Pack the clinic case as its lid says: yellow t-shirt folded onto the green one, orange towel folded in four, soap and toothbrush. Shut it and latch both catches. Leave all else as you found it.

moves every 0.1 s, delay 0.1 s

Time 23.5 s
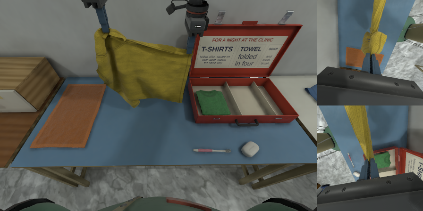C551 R532574377499600500499500600004e647503324 L456553376500600500500500400003e346528322 E500550

hold
hold
L501498498
R500499498
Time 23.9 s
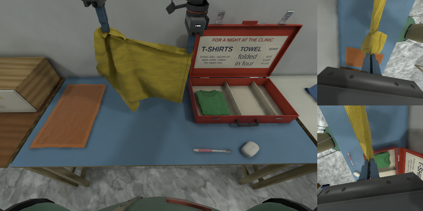C551 R532574377499600500499500600004e647503324 L456553376500600500500500400003e346528322 E500550

L500498498
L500498498
R501498498
hold
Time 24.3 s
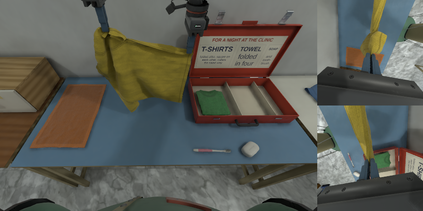C551 R532574377499600500499500600004e647503324 L456553376500600500500500400003e346528322 E500550

hold
hold
R500499499
hold
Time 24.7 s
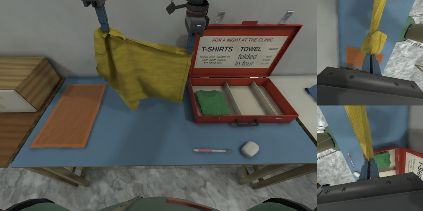C551 R532574377499600500499500600004e647503324 L456553376500600500500500400003e346528322 E500550

hold
hold
hold
hold
